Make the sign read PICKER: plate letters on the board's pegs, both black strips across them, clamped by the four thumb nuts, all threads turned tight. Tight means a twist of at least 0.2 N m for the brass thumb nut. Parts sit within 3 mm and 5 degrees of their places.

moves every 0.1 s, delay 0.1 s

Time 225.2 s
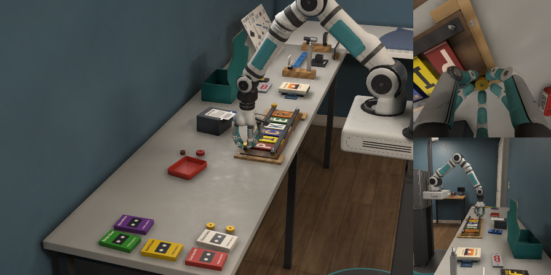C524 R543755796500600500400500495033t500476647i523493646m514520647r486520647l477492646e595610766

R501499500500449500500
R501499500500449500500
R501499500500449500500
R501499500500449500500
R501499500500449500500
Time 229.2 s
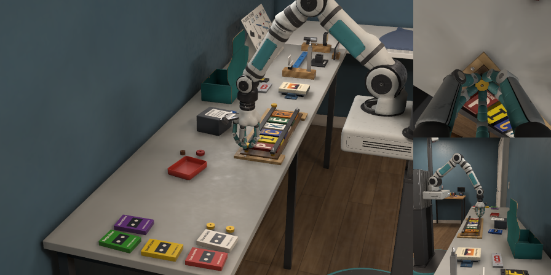C524 R543756796500600500554500584020t500482646i516491646m513513646r490515647l483498645e595610766

R500498500500527500500
R500498500500527500500t500514492i483516487m483486488l522497488
R501498501500527501500i483517487m482486488l522496488
R501498501500527501500i483518487m481487488l522494488
R501498501500527500500
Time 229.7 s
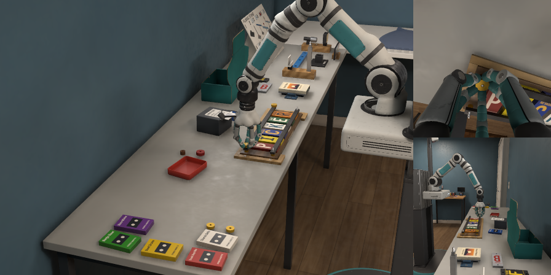C524 R543756796500600500588500548019t500483646i516491646m513512647r490514647l483498645e595610766

R500498501500522500500i484520487m480488487l523493488
R501498500500512500500
Ri484521486m478489487r509478485l523491488
Rl523490488
Rm477490487r509477486l524489488
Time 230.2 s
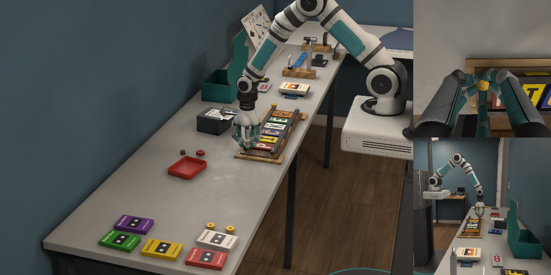C524 R543756796500600501597500526019t500483646i516490646m514512647r491515647l483498646e595610766

hold
R501498501m476490487r508477486
hold
Rm475491486l524490487
hold
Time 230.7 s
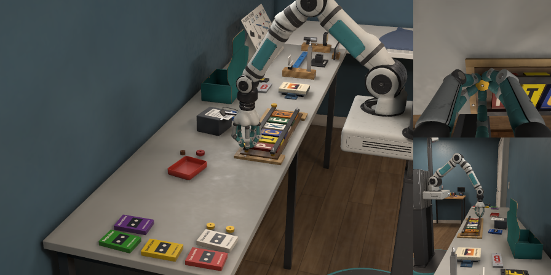C524 R543756796500600500596500527019t500483646i516491646m513513647r490514647l483498646e595610766

hold
R501497500t500508496i490512493m487493493r506487493l514495494
R501497500500500501500t500501500i499501500m499499500r501499500l501500500
Rt500499500i501500500m501500500r500501500l499500500
R501496501500500500500
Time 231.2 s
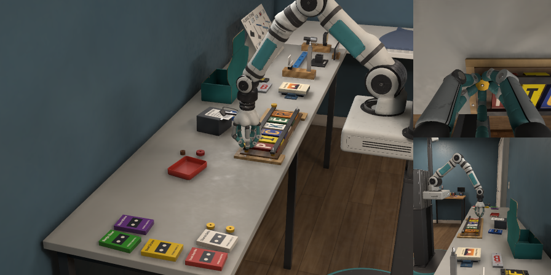C524 R543755796500600501596500528022t500482647i516489647m514514647r490516648l482498646e595609766

R501491501t500499499i501501499m500500499r499500499l500499499
R502486497500500500500t500502499i499501499m499499499r501498499l502499499
R507487483500492500500t500498500i502500500m501502500r499501500l499499500
R512492467500481500500t500494500i506500500m502506500r496505499l495496500
R515496455500472500500t500490500i510500500m504509500r494508499l491495500
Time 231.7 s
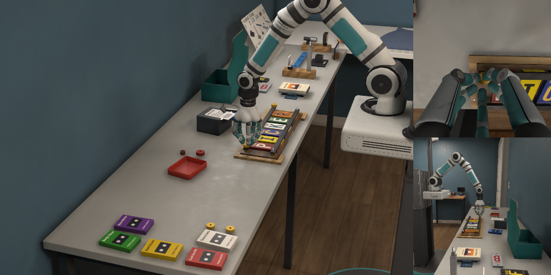C524 R544750791500600501593500536023t500480646i518490646m514515647r489516647l481497646e598604761

R517498449499467500500t500489500i511499500m505510500r493509500l489494501
R519499447499464500500t500488500i512498500m506510500r493510500l488494501
R519499446500464500500t500488500i512497500m506510500r493510500l488495500
R519500446500465500500t500488500i512497500m507510500r493510500l488496500
R518500446499465500500t500489500i512497500m507510500r493510500l488496500
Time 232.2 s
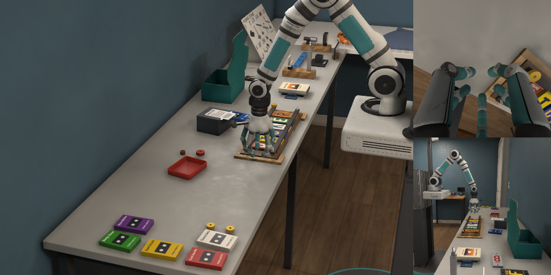C524 R553750762499600501553500585056t500463646i534488646m521528647r479529646l465489646e601598747

R518499447499464500500t500489500i512497500m507510500r493510500l489496500
R519499447499464500500t500489500i512497500m507510500r493510500l489496500
R518499446499465500500t500489500i511496500m507510500r493509500l489496500
R515499446500465500500t500491500i509497500m506508500r494508500l491497500
R504499446500464500500
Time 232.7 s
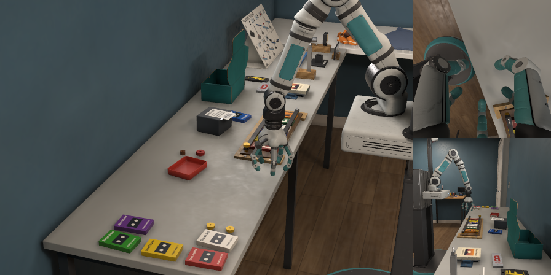C524 R562750732499600501488499599091t500446646i551483646m531543647r469543647l449483647e605594731

R492500447499464499500m502503500
R477500452499465499500
R465499458499465500500
R457499464499465500500
R454499468499464500500
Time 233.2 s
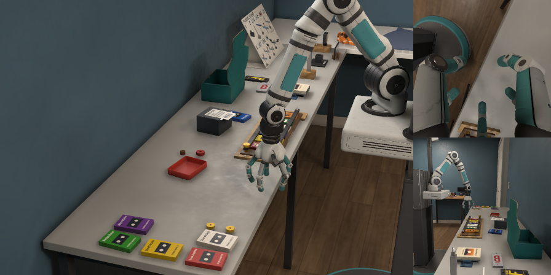C524 R551750706500600501428499569100t500442646i555482646m534547647r466547647l445482647e599600719

R453499469500464500500
R454498469500465500500
R454498469499465501500
R454499469499464501500
R454499469500464501500
